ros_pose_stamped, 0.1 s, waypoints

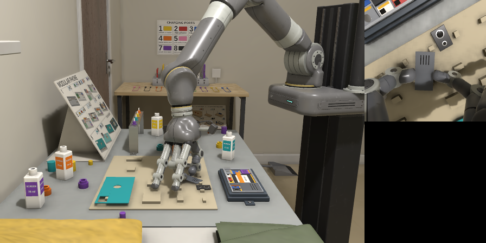R 606 276 16, -7 15 -99, 72 69 6, 28, tips 0 -28 157, 30 120 161, 0 23 159, -30 122 159. Camera 914 1213 407, -29 -93 -23, -96 29 2
pose: {position: {x: 0.6057, y: 0.2756, z: 0.0163}, orientation: {x: -0.392, y: -0.916, z: -0.056, w: 0.061}}
gripper: {position: 0.0284}
thumb: {thumb_x: 0.0000, thumb_y: -0.0283, thumb_z: 0.1573}
index: {index_x: 0.0303, index_y: 0.1200, index_z: 0.1607}
middle: {middle_x: 0.0000, middle_y: 0.0234, middle_z: 0.1595}
ring: {ring_x: -0.0303, ring_y: 0.1221, ring_z: 0.1594}

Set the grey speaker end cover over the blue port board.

pose: {position: {x: 0.6058, y: 0.2758, z: 0.0258}, orientation: {x: -0.393, y: -0.916, z: -0.059, w: 0.061}}
gripper: {position: 0.0226}
thumb: {thumb_x: 0.0000, thumb_y: -0.0258, thumb_z: 0.1579}
index: {index_x: 0.0303, index_y: 0.1237, index_z: 0.1571}
middle: {middle_x: 0.0000, middle_y: 0.0214, middle_z: 0.1600}
ring: {ring_x: -0.0303, ring_y: 0.1239, ring_z: 0.1575}
